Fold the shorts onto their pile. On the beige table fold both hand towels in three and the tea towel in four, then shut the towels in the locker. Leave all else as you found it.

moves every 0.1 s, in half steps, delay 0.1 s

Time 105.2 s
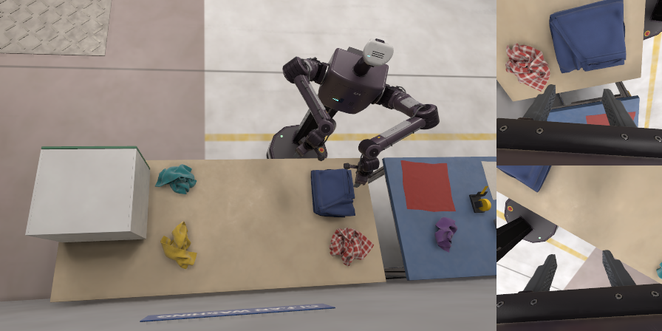C570 R605861392495600507423500436065e583775457 L678861358517599495527500596066e727775408

B518447504
B519445504
B520443504
B521441505
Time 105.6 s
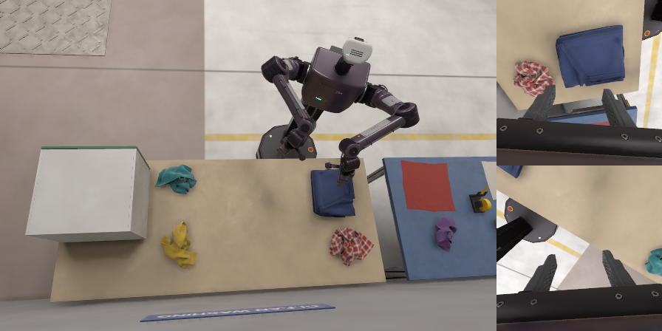C570 R582861391495600507424500436065e559775456 L655861358517599495526500597066e704775408

R498500502 B522439505
B522437505
B522436505
B522436505
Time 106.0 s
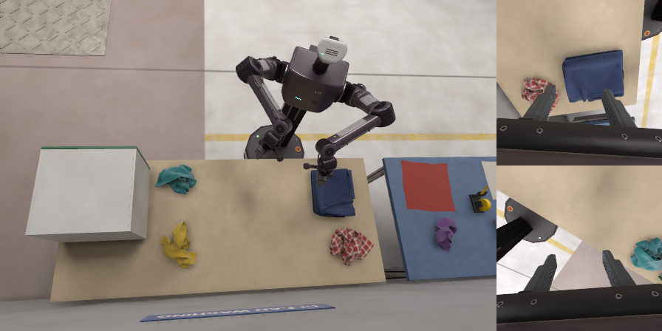C570 R554861389495600507425500434065e531775453 L628861357517599496524500597066e676775408

B523434505
B523433505
B523434505
B523434505
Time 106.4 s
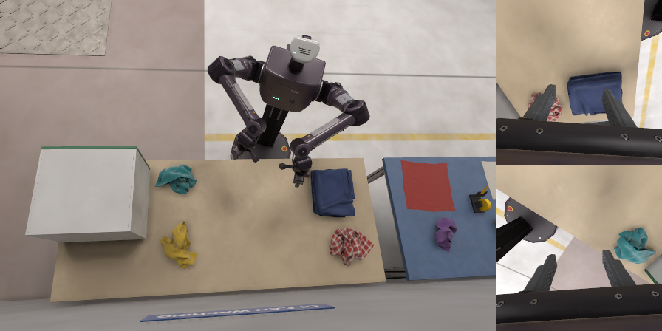C570 R525861387495600507426500433065e501775450 L599861356517598496523500597066e647775407

B524433505
B524433506
B523433506
B522434505
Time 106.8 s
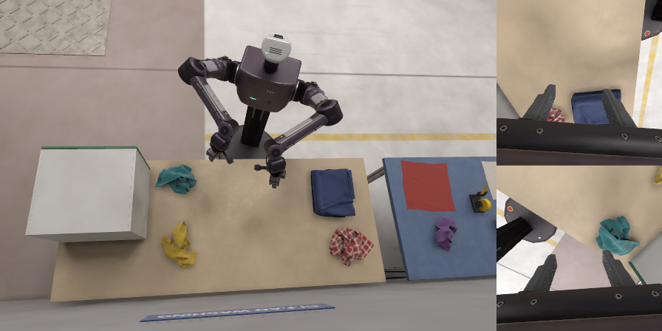C570 R496861383495600507427500432065e471775447 L571861354517598496521500598066e618775406

B522435505
B522437505
B522438505
B522440505
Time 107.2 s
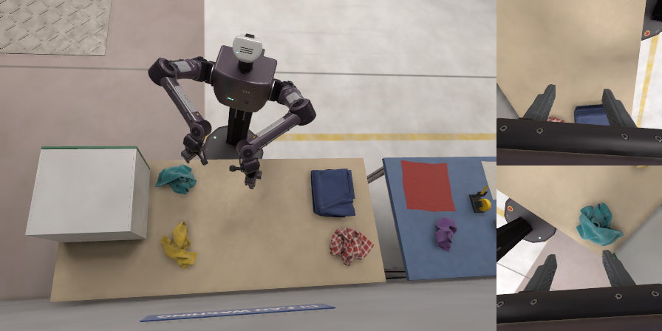C570 R467861381494600506428500431065e441775443 L542861352517598496519500598066e589775405

B521441505
B520443504
B519445504
B518448504
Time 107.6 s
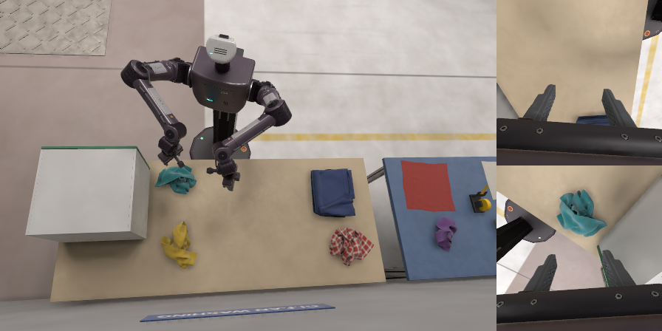C570 R442861376494600507429501430065e415775439 L517861349517598497518500598066e562775403

B517451504
B516453504
B515455503
B514459503
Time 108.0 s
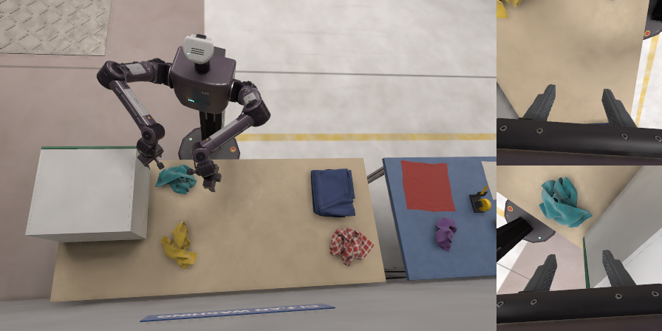C570 R421861374494600506430501429065e392775435 L496861347517598497517500599066e540775401

B513462503
B512465503
B511468503
B510472502
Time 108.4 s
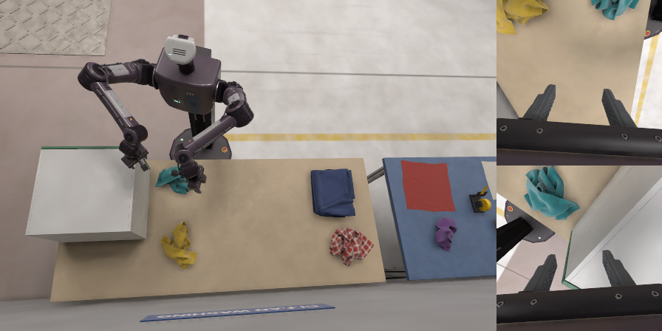C570 R404861371494600506430501428065e374775433 L480861345517598497516500599066e523775400

B509476502
B507480502
B506483501
B504487501
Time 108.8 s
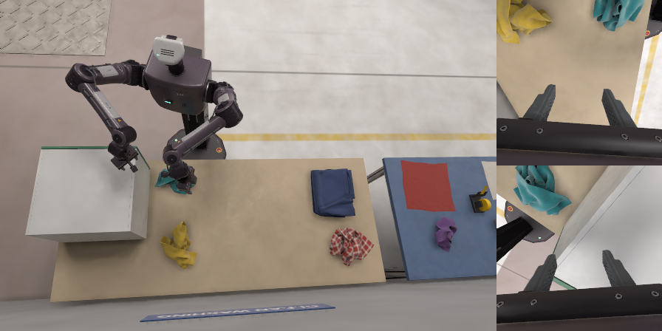C570 R394861369494600506431501428065e363775430 L470861344517598497515500599066e512775398

B503491501
B502495501
hold
hold
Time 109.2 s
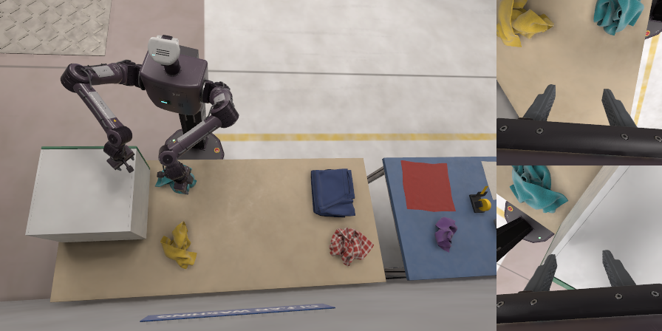C570 R391861369494600506431501428065e359775430 L467861343517598497515500599066e508775398

hold
hold
hold
hold
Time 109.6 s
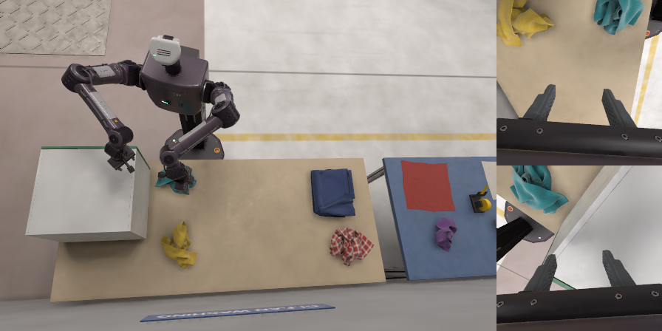C570 R392861368494600506431500428065e359775429 L468861343517599497515500599066e508775398

L492528519500498502505
L483556534500494502511
L482568540500492502500
L482568540500494504516
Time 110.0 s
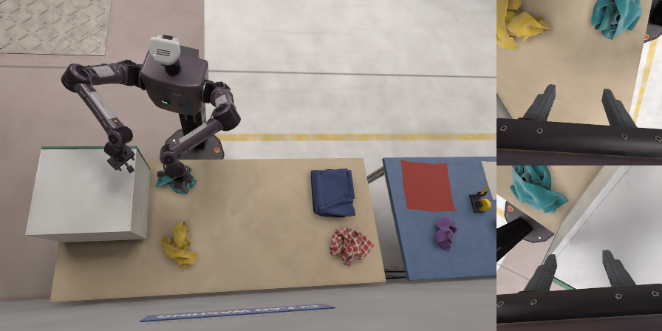C570 R391861369494600506431500428065e359775429 L465869347516599498512500599066e509777396

L482566540500494504500
L482566540500492502509e496528478
L480566540500494502500e492528479
L480566540500494504506e492532479
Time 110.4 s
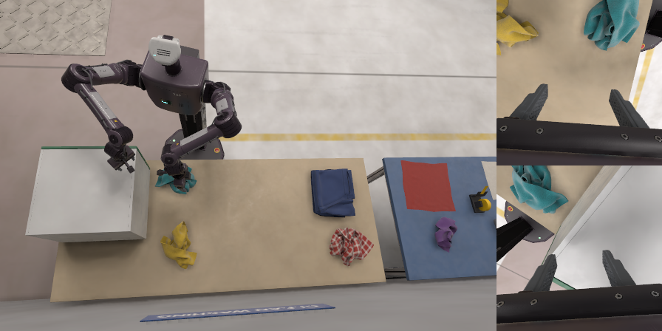C570 R391861368494600506431500428065e359775429 L461884355515599499507500600088e511784391

L480566540500494504500
L482566540498494504505
L482566540498494504500
L483566538500494502506
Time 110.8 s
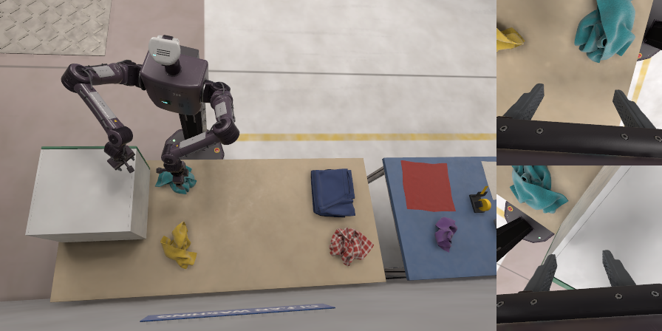C570 R391861368494600506431500428065e359775429 L456899364512599499502501600099e509791387

L481566538500492502500
L480566540500492504505e476540482
L480566540500494504500e474540484
L483562536500494504500e475542486
